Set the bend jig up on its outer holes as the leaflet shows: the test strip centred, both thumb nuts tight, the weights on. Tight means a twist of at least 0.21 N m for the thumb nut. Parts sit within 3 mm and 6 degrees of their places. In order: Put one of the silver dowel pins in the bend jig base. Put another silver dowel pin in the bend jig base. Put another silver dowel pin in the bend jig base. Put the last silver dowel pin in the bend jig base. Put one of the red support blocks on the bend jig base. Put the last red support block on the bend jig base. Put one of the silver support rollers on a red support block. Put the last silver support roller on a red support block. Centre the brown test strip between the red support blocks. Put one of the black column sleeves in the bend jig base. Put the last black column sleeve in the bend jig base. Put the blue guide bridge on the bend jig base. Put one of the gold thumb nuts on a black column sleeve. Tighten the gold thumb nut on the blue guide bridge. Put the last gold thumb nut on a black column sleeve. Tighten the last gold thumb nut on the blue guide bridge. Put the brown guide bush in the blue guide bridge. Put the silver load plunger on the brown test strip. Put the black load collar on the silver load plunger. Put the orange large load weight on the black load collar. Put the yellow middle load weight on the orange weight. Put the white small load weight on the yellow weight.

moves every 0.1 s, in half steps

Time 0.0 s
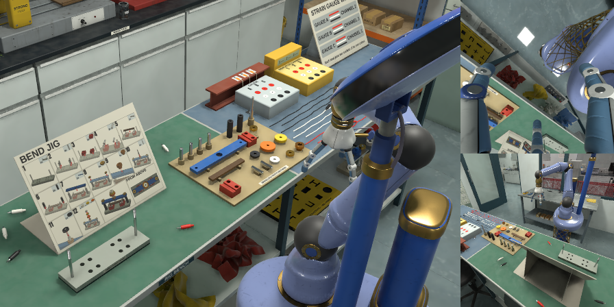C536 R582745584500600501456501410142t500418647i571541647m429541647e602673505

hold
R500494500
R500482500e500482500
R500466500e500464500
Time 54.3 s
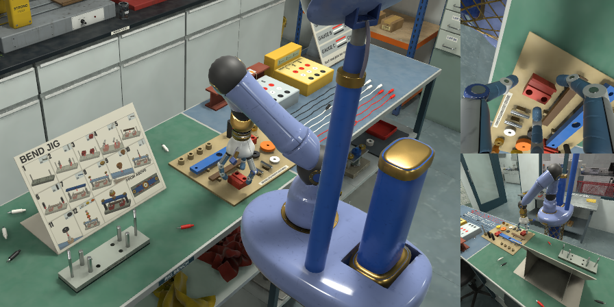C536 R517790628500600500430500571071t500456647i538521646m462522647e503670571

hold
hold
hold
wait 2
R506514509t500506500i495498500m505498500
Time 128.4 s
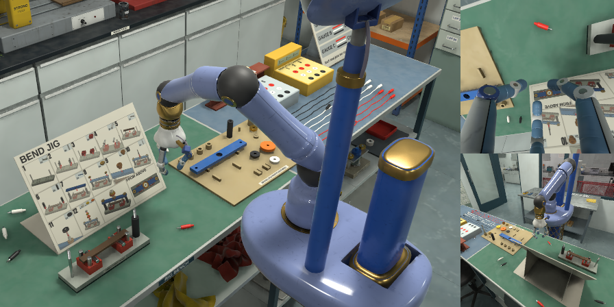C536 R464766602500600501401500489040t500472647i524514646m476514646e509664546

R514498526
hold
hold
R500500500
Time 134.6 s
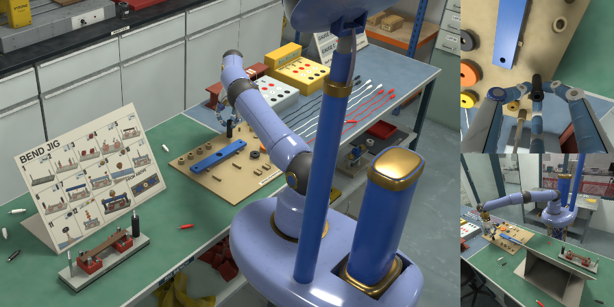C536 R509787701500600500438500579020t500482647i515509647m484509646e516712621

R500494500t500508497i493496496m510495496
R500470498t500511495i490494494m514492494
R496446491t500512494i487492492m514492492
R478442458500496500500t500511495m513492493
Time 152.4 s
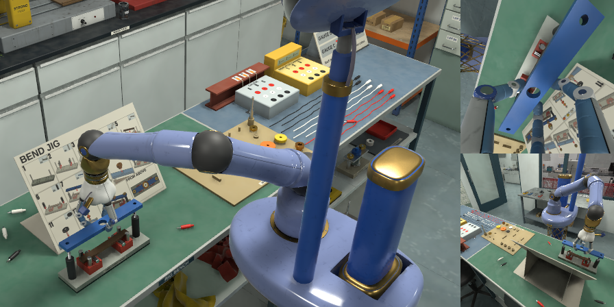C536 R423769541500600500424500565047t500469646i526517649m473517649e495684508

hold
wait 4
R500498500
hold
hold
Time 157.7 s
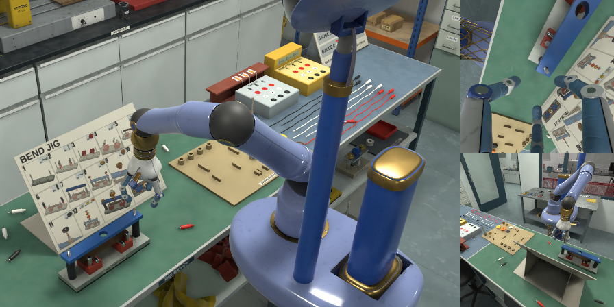C536 R451766568496600503425495567065t500460647i535520647m465520647e506668514

R592518588502504498500e502476545
R592518588502504498500e497478550
R592520588500506498500e492482555
R592520588500506498500e491488561
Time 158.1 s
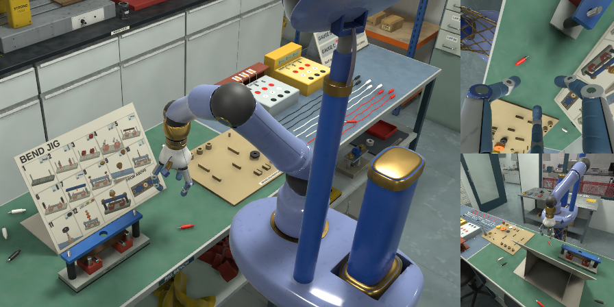C536 R471770587497600503428496569065t500460647i535520647m465520647e506662526

R591518586500504498500e490490566
R591518584501504496500
R589518587501506496500
R589518587500506498500e487504581
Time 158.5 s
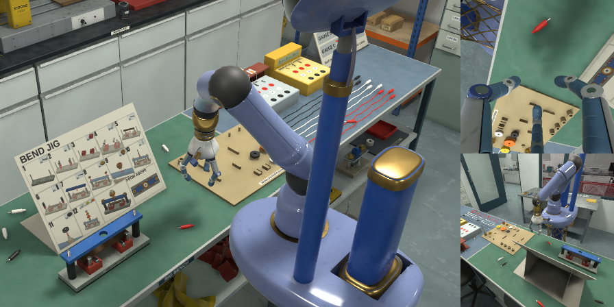C536 R490774605498600502430497571065t500460647i535520647m465520647e504660542

R589518587500504498500e488508585
R589516587502504498500e491512588
R589516587502506498500e496516591
R589516587500506498500e501522594
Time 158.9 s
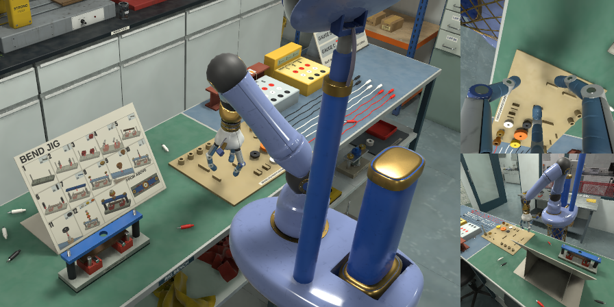C536 R509778624498600502433498574065t500460647i535520647m465520647e502663561

R589518585500504498500e505526595
R589516587502504498500e509530596
R589516587502504498500e515534595
R589518585500504498500e523538593
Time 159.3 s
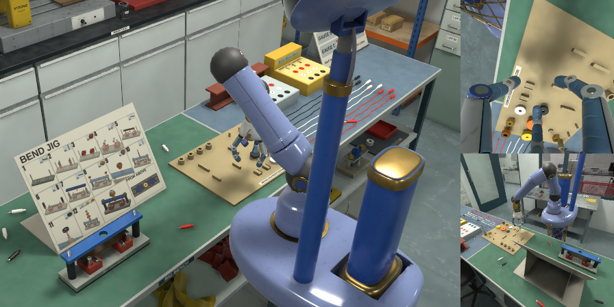C536 R526781641499600501435499576065t500460647i535520647m465520647e505669583

R589518585500504498500e531540591
R589516587e538542588
R587516587502504500500e544546584
R585516585e549548579
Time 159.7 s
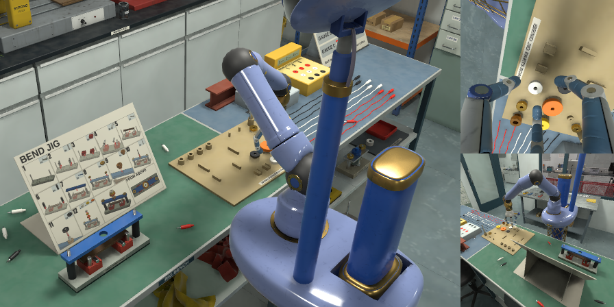C536 R546785659499600499437500577065t500460647i535520647m465520647e513679603

R582516580502502500500e551548571
R566520565502502498500
R540528542
R519524520
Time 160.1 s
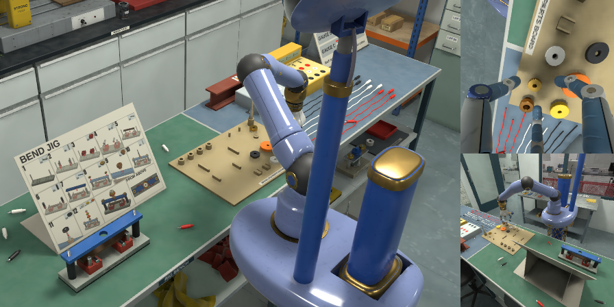C536 R562791675500600499438501579065t500460647i535520647m465520647e522689616

R506512507
hold
hold
hold
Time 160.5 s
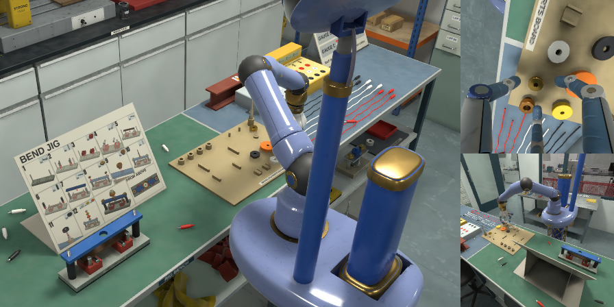C536 R563793676500600500438500579065t500460647i535520647m465520647e523690616

hold
hold
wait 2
R502512498t500503500i498498500m503498500
R503526495t500506500i496497500m505497500
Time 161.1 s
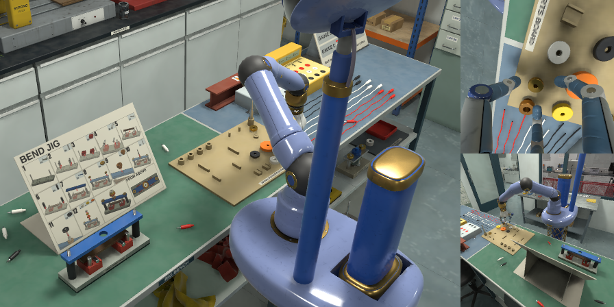C536 R563794676500600500438500579062t500462647i534520647m466519647e523691617

R503530497
R502524500500502500500t500506500i496498500m505497500
R502514500t500506500i496498500m505497500
Rt500506500i496498500m504496500
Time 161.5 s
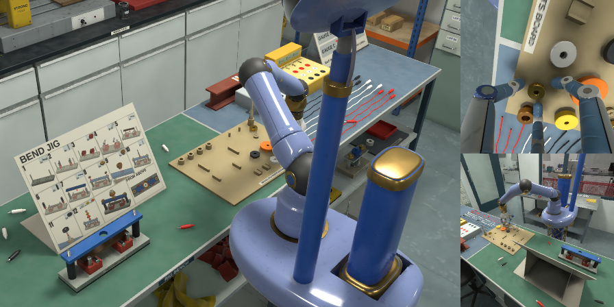C536 R563799676500600500439500579049t500470647i530517647m473518647e524693618

Rt500506500i496498500m504496500
Rt500506500i496498500m504495500
Rt500506500i496498500m504495500
Rt500506500i496498500m504496500
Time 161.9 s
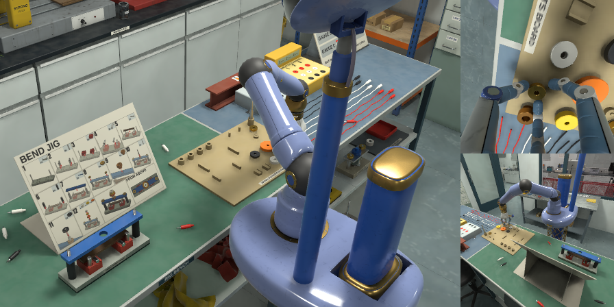C536 R563799676500600500439500579036t500477647i525514647m478514647e524693618

Rt500506500i496498500m504496500
Rt500501500i496498500m504496500
Ri496498500m504496500
Ri496497500m502497500
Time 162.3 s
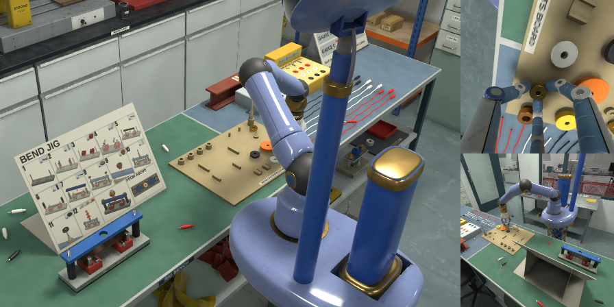C536 R563799676500600500439500579029t500479647i521512647m482512647e524693618

Ri496497500m500499499
Ri498499500
Rt500507497i494497497m508495496
Rt500512495i488493493m514491493
